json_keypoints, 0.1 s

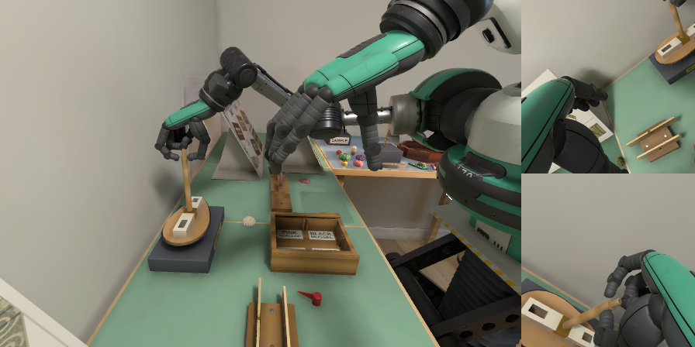R 683 -59 209, 6 0 -100, 100 1 6, 6, tips 16 31 107, 21 61 108, 6 44 73, -10 41 65, -22 40 58. L 439 150 303, 0 0 -100, -100 0 0, 96, tips 15 12 123, 21 -106 124, 4 -106 125, -13 -107 122, -28 -104 102. Camera 511 426 406, 2 -91 -41, -100 -3 3
{"right": {"points": [675.4, -59.5, 329.0, 670.0, -59.4, 208.4, 696.2, -59.3, 210.1], "thumb": [16.4, 31.5, 106.5], "index": [21.4, 61.3, 108.4], "middle": [6.5, 44.2, 72.6], "ring": [-10.1, 41.0, 64.9], "little": [-21.7, 40.0, 57.9]}, "left": {"points": [438.9, 149.7, 422.7, 380.8, 149.7, 302.8, 496.8, 149.7, 302.7], "thumb": [15.1, 12.0, 123.1], "index": [21.1, -105.7, 124.2], "middle": [4.0, -106.2, 125.3], "ring": [-12.5, -106.9, 121.6], "little": [-28.1, -104.4, 102.2]}}

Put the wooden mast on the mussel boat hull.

{"right": {"points": [675.4, -59.6, 329.1, 671.8, -59.5, 208.6, 694.4, -59.4, 210.0], "thumb": [8.9, 33.4, 106.5], "index": [28.4, 57.3, 107.4], "ring": [-10.1, 41.0, 64.2], "little": [-21.6, 40.1, 57.5]}, "left": {"points": [438.8, 149.8, 422.9, 380.8, 149.8, 302.9, 496.8, 149.8, 302.9]}}
